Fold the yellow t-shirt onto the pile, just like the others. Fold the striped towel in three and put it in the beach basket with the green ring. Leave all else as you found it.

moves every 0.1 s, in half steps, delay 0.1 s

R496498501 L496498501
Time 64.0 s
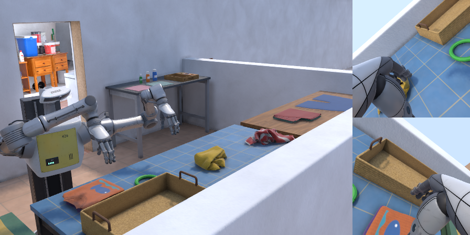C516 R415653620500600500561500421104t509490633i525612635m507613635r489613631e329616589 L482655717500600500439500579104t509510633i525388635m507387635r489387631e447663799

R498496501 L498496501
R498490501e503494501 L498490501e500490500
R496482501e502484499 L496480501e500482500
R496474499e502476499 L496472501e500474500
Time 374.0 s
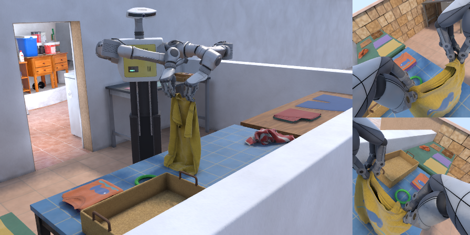C516 R492605717519598494451504413000t517542635i526554636m507556637r489551632e407542742 L517605693494598518586496551000t519448630i523436636m506441635r489446632e569552778

R528536533t506541479 L528534533t502475486e518508524
R526534534t506541479 L528534533t502475486e516512524
R526534534t506541479 L528534535t502475486e519512525
R528534535t506541479e540516519 L528534535t502475486e515512527
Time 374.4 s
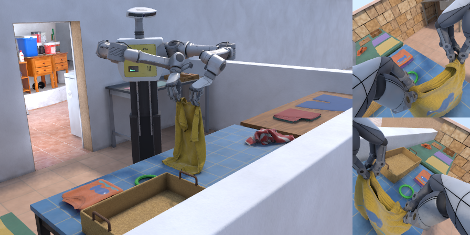C516 R499613724519598494451504413000t517542635i526554636m507556637r489551632e414547744 L524613700494598518586496551000t519448630i523436636m506441635r489446632e574553785

R528534535t506541479e545502521 L528534533t502475486e516510522
R528534533t506541479e543500522 L528534535t502475486
R526534534t506541479e538514521 L528534535t502475486
R520528529t506541479e531520517 L522528529t502475486
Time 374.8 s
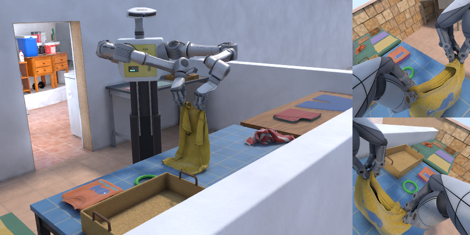C516 R506621731518598494451504413000t517542635i526554636m507556637r489551632e423548748 L530621707494598518586496551000t519448630i523436636m506441635r489446632e578554792

R509514516t506541479 Lt502475486
Rt506541479 L499496503t502475486
R494498502t506541479 Lt502475486
Rt506541479 Lt502475486
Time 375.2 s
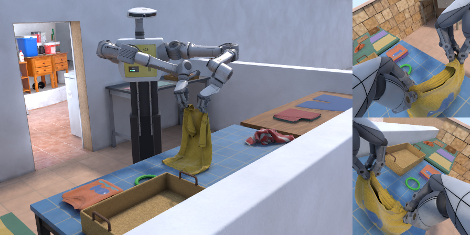C516 R509625735519598494451504413000t517542635i526554636m507556637r489551632e426550750 L534625711494598518586496551000t519448630i523436636m506441635r489446632e580555795

Rt506541479 Lt502475486
Rt506541479 Lt502475486
R501496504t506541479 L501496504t502475486
Rt506541479 L501496504t502475486
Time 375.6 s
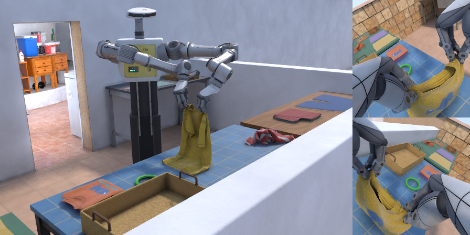C516 R509625735519598494451504413000t517542635i526554636m507556637r489551632e426551750 L533625710494598518586496551000t519448630i523436636m506441635r489446632e580555795

Rt506541479 Lt502475486
Rt506541479 Lt502475486
Rt506541479 Lt502475486
Rt506541479 Lt502475486
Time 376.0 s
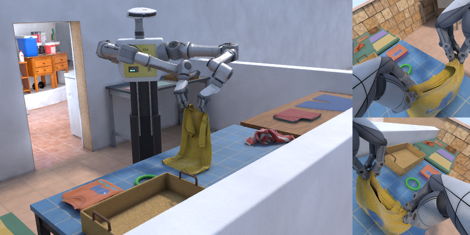C516 R509625735519598494451504413000t517542635i526554636m507556637r489551632e427550750 L534625711494598518586496551000t519448630i523436636m506441635r489446632e580555795

Rt506541479 Lt502475486
Rt506541479 Lt502475486
Rt506541479 Lt502475486
Rt506541479 Lt502475486
Rt506541479 Lt502475486
Rt506541479 Lt502475486
Rt506541479 Lt502475486
Rt506541479 Lt502475486
Rt506541479 Lt502475486
Rt506541479 Lt502475486
R496498501t506541479 L496498501t502475486 B499501500
R496498499t506541479 L496498499t502475486
R494498500t506541479 L494498500t502475486 B498502500
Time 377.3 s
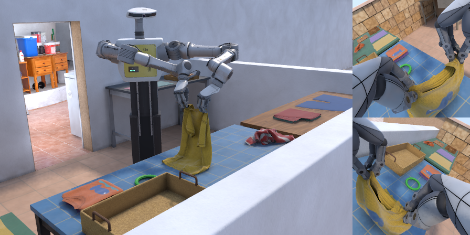C516 R509625735519598494451504413000t517542635i526554636m507556637r489551632e427550751 L534625711494598518586496551000t519448630i523436636m506441635r489446632e580555795

R491498499t506541479 L493496498t502475486 B498503500
R491498497t506541479 L491496497t502475486 B497503500
R490498495t506541479 L490496495t502475486 B496504500
R487498494t506541479 L487498494t502475486 B496505500
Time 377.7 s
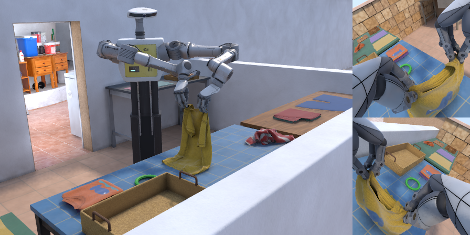C516 R509625735519598494451504413000t517542635i526554636m507556637r489551632e427550751 L534625711494598518586496551000t519448630i523436636m506441635r489446632e580556795

R487496494t506541479 L487496494t502475486 B496505500
R487498492t506541479 L487498492t502475486 B495505500
R484498490t506541479 L484498488t502475486 B494506500
R484498490t506541479 L484498488t502475486 B493507500
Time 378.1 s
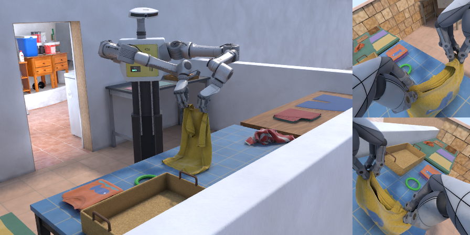C516 R509625734519598494451504413000t517542635i526554636m507556637r489551632e426550752 L534625710494598518586496551000t519448630i523436636m506441635r489446632e581557795

R484498488t506541479 L484496490t502475486 B493508500
R483498487t506541479 L484496488t502475486 B493509500
R483498487t506541479 L481498487t502475486 B492509500
R481498485t506541479 L480498483t502475486 B492509500
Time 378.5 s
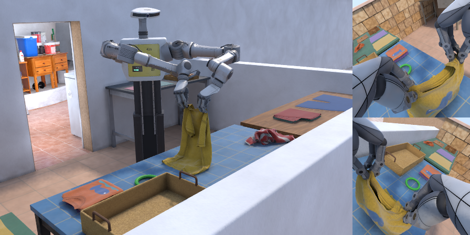C516 R509625735519598494451504413000t517542635i526554636m507556637r489551632e426550753 L534624711494598518586496551000t519448630i523436636m506441635r489446632e583558795

R478496484t506541479 L478496484t502475486 B491509500
R475496483t506541479 L476496485t502475486 B491510500
R475498483t506541479 L476498485t502475486 B491510500
R477498482t506541479e483494493 L480496483t502475486 B491511500
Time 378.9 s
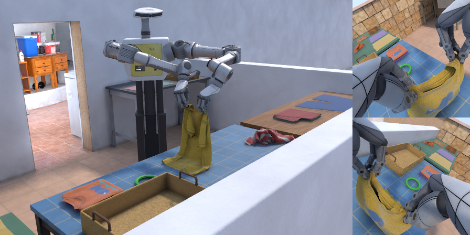C516 R509625734519598494451504413000t517542635i526554636m507556637r489551632e426550755 L534625710494598519586496551000t519448630i523436636m506441635r489446632e584559794

R477498482t506541479 L477498480t502475486e481502475 B490511500
R477498480t506541479 L475498481t502475486e477506469 B489512500
R475496481t506541479 L475496481t502475486e479506473 B489512500
R473498481t506541479 L475496481t502475486 B489512500
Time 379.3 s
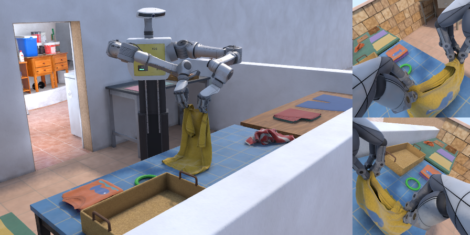C516 R509625734519598494451504413000t517542635i526554636m507556637r489551632e426548758 L534625710494598519586496551000t519448630i523436636m506441635r489446632e585560794

R474498479t506541479 L474496479t502475486 B489512500
R474496477t506541479 L472498478t502475486 B489513500
R474498477t506541479 L472498480t502475486 B488513500
R474498479t506541479 L474498479t502475486 B488513500
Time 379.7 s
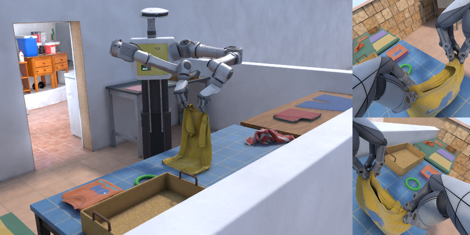C516 R509624734519598494451504413000t517542635i526554636m507556637r489551632e426548761 L534625710494598519586496551000t519448630i523436636m506441635r489446632e586561794

R472498480t506541479 L474496479t502475486 B488513500
R472498480t506541479 L472496480t502475486 B489513500
R472498478t506541479 L472498480t502475486 B488513500
R472498478t506541479 L472498478t502475486 B488513500
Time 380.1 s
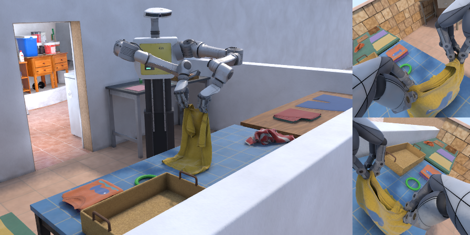C516 R509625734519598494451504413000t517542635i526554636m507556637r489551632e427548764 L534625710494598519586496551000t519448630i523436636m506441635r489446632e587562794

R472498480t506541479 L472498478t502475486 B488513500
R472496480t506541479e482496495 L474496479t502475486 B489513500
R474498479t506541479e484496497 L474496479t502475486 B489513500
R474498477t506541479 L472496480t502475486 B488513500
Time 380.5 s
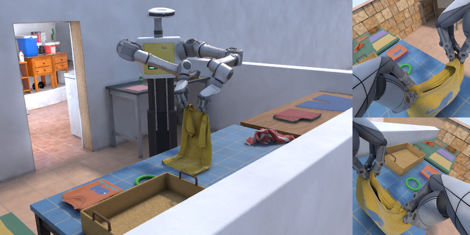C516 R509625734519598494451504413000t517542635i526554636m507556637r489551632e427548768 L534625710494598519586496551000t519448630i523436636m506441635r489446632e586563794

R472500478t506541479 L473500481t502475486 B488513500
R475496481t506541479 L475496481t502475486 B489512500
R475496481t506541479 L475496481t502475486 B490512500
R474498479t506541479 L474496479t502475486 B489512500
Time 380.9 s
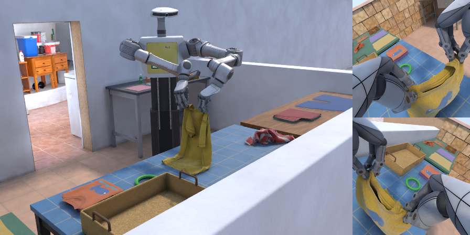C516 R509625734519598494451504413000t517542635i526554636m507556637r489551632e428547773 L534625710494598519586496551000t519448630i523436636m506441635r489446632e586564795

R475498481t506541479 L475498481t502475486 B489512500
R477498482t506541479 L478498484t502475486 B490511500
R478496484t506541479 L478496484t502475486 B491510500
R477498482t506541479 L478496484t502475486 B491510500
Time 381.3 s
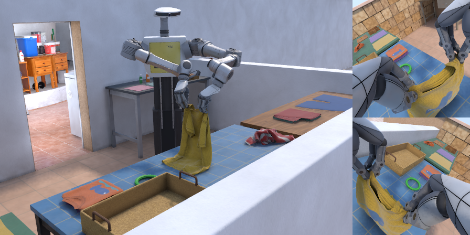C516 R509625734519598494451504413000t517542635i526554636m507556637r489551632e428547777 L534625710494598519586496551000t519448630i523436636m506441635r489446632e584564795

R477498482t506541479 L476498485t502475486 B491510500
R479498486t506541479e489498499 L479498486t502475486 B491510500
R481498487t506541479e496498499 L481496487t502475486 B492509500
R484498488t506541479 L482496489t502475486 B492508500
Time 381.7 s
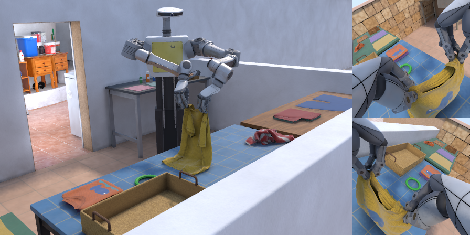C516 R509625734519598495451504413000t517542635i526554636m507556637r489551632e429547781 L534625710494598519586496551000t519448630i523436636m506441635r489446632e582565796

R481498487t506541479 L484496488t502475486 B493508500
R481498487t506541479 L482498489t502475486 B493508500
R484496488t506541479 L484496490t502475486 B494507500
R487498492t506541479 L485498492t502475486 B494506500
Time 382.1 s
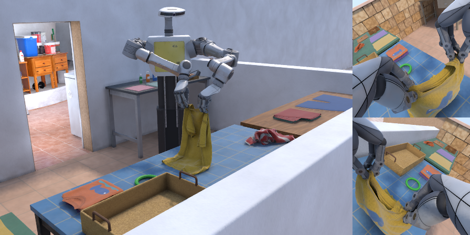C516 R509625734519598494451504413000t517542635i526554636m507556637r489551632e430547784 L535625710494598519586496551000t519448630i523436636m506441635r489446632e580565796

R487498494t506541479 L487496494t502475486 B495506500
R487498494t506541479 L486496496t502475486 B495505500
R490496495t506541479 L489496497t502475486 B496504500
R491496497t506541479 L489496499t502475486 B497504500
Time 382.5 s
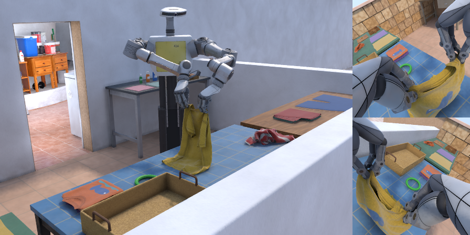C516 R510625734519598494451504413000t517542635i526554636m507556637r489551632e431547786 L535625710494598519586496551000t519448630i523436636m506441635r489446632e577565797

R491498497t506541479 L491496499t502475486 B497503500
R492498496t506541479 L494498500t502475486 B498502500
Rt506541479 L494498502t502475486 B498502500
R496498501t506541479 Lt502475486
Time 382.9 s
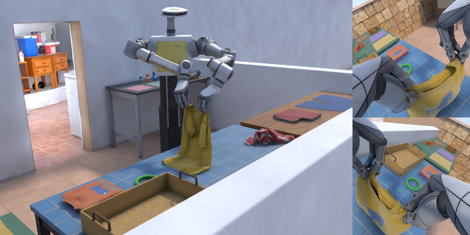C516 R509625734519598494451504413000t517542635i526554636m507556637r489551632e431547787 L535625710494598519586496551000t519448630i523436636m506441635r489446632e576564797

Rt506541479 Lt502475486
Rt506541479 Lt502475486
Rt506541479 Lt502475486
Rt506541479 Lt502475486
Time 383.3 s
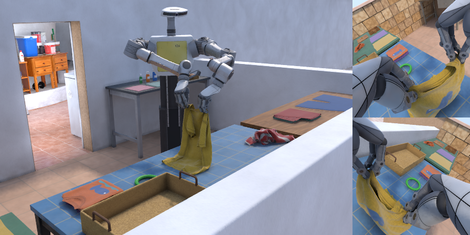C516 R510625734519598494451504413000t517542635i526554636m507556637r489551632e431547788 L535625710494598518586496551000t519448630i523436636m506441635r489446632e576564797

Rt506541479 Lt502475486
R497496503t506541479 Lt502475486
Rt506541479 Lt502475486
Rt506541479 Lt502475486
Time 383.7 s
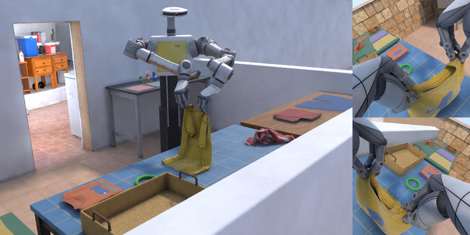C516 R509625734519598494451504413000t517542635i526554636m507556637r489551632e431547788 L535625710494598518586496551000t519448630i523436636m506441635r489446632e576564797

Rt506541479 Lt502475486
Rt506541479 Lt502475486
Rt506541479 Lt502475486
Rt506541479 Lt502475486
R497496503t506541479 Lt502475486
Rt506541479e502508499 Lt502475486e486506494
Rt506541479 Lt502475486
Rt506541479e502512499 Lt502475486e488512495
Rt506541479e500512500 Lt502475486e488512495
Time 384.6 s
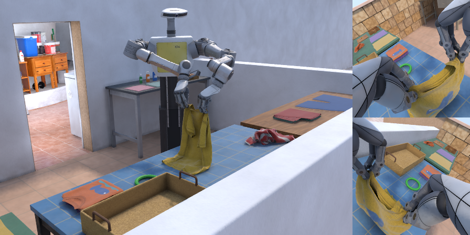C516 R509625734519598494451504413000t517542635i526554636m507556637r489551632e431547788 L535625710494598518586496551000t519448630i523436636m506441635r489446632e576565797

Rt506541479e500516500 L498496507t502475486e488516495
Rt506541479e501514502 L497492505t502475486e486512494
Rt506541479e501516502 Lt502475486e486516494
R499496503t506541479e501518502 Lt502475486e487518494
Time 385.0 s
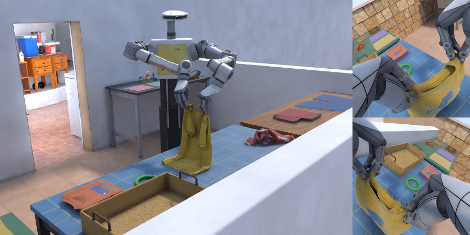C516 R509624734519598494451504413000t517542635i526554636m507556637r489551632e430549788 L535625710494598518586496551000t519448630i523436636m506441635r489446632e577568797

Rt506541479e501518502 Lt502475486e487518494
Rt506541479e501520502 Lt502475486e486520494
Rt506541479e501518502 Lt502475486e486518494
Rt506541479e501520502 Lt502475486e486518494
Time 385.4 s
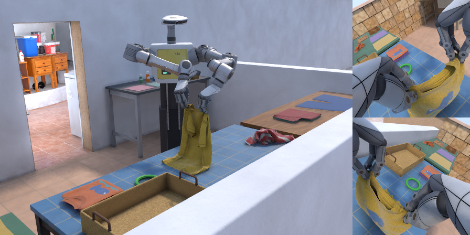C516 R510624734519598494451504413000t517542635i526554636m507556637r489551632e429552788 L535625710494598518586496551000t519448630i523436636m506441635r489446632e578571797

Rt506541479e501520504 Lt502475486e483518493
Rt506541479e501520504 Lt502475486e481520494
Rt506541479e501522504 Lt502475486e481522494
Rt506541479e501522504 Lt502475486e481520494
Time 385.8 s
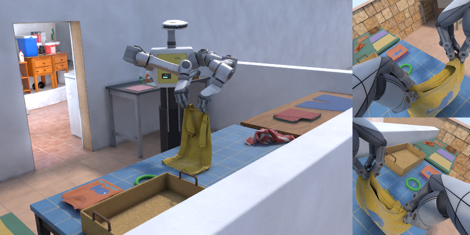C516 R509624734519598494451504413000t517542635i526554636m507556637r489551632e429555789 L535625710494598518586496551000t519448630i523436636m506441635r489446632e578575797

Rt506541479e501522504 Lt502475486e481520494
Rt506541479e501522504 Lt502475486e479520494
Rt506541479e501522504 Lt502475486e479518494
Rt506541479e503522503 Lt502475486e477518493
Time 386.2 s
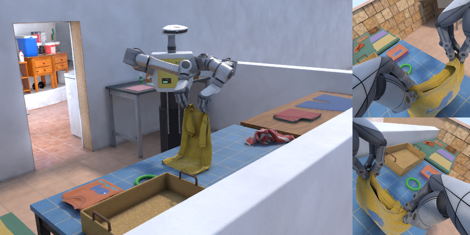C516 R509624734519598494451504413000t517542635i526554636m507556637r489551632e428559790 L535625710494598518586496551000t519448630i523436636m506441635r489446632e578579797

Rt506541479e503522503 Lt502475486e477518493
Rt506541479e504522505 Lt502475486e477518493
Rt506541479e504522505 Lt502475486e475518493
Rt506541479e504524505 Lt502475486e475518493
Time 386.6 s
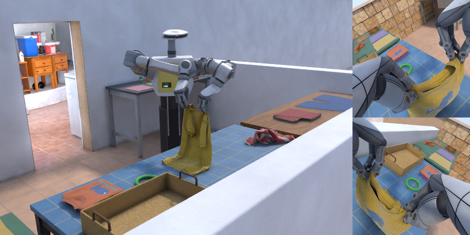C516 R509624734519598494451504413000t517542635i526554636m507556637r489551632e428563791 L535624710494598518586496551000t519448630i523436636m506441635r489446632e577583797

R497498503t506541479e504524505 Lt502475486e473516494
Rt506541479e504524505 Lt502475486e470518493
Rt506541479e504524505 Lt502475486e468516493
Rt506541479e506520504 Lt502475486e471514495
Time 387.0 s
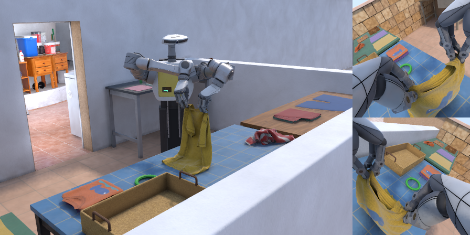C516 R509624734519598494451504413000t517542635i526554636m507556637r489551632e428567793 L535624710494598518586496551000t519448630i523436636m506441635r489446632e574587797

R499498503t506541479e505518503 L498500507t502475486e473510494
Rt506541479e504516501 Lt502475486e477508493
Rt506541479 Lt502475486
Rt506541479e504510499 Lt502475486e477506495
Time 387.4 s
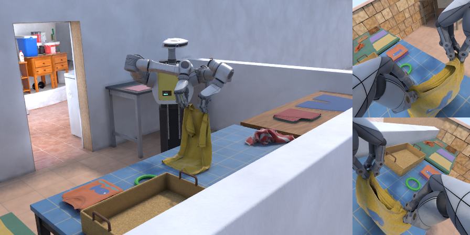C516 R509624734519598494451504413000t517542635i526554636m507556637r489551632e429570794 L535625710494598518586496551000t519448630i523436636m506441635r489446632e572589797

Rt506541479 Lt502475486
Rt506541479 Lt502475486
Rt506541479 Lt502475486
Rt506541479 Lt502475486
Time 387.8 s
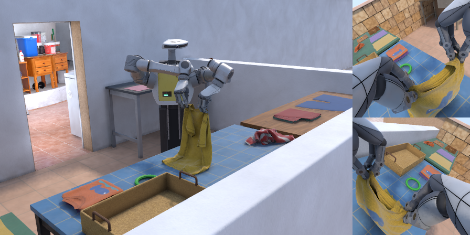C516 R509624734519598494451504413000t517542635i526554636m507556637r489551632e429570794 L535624710494598519586496551000t519448630i523436636m506441635r489446632e571589797

Rt506541479 Lt502475486
Rt506541479 Lt502475486
Rt506541479 Lt502475486
Rt506541479 Lt502475486
Rt506541479 Lt502475486
Rt506541479e502518493 Lt502475486
Rt506541479e499546484 Lt502475486
R499500503t506541479e499572477 Lt502475486
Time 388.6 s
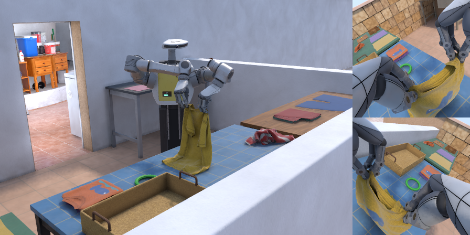C516 R509624734519598494451504413000t517542635i526554636m507556637r489551632e428571794 L535625710494598519586496551000t519448630i523436636m506441635r489446632e571589797

Rt506541479e503588476 Lt502475486
Rt506541479e508594479 Lt502475486
Rt506541479e515594482 Lt502475486
R500504506t506541479e517582488 L501502510t502475486
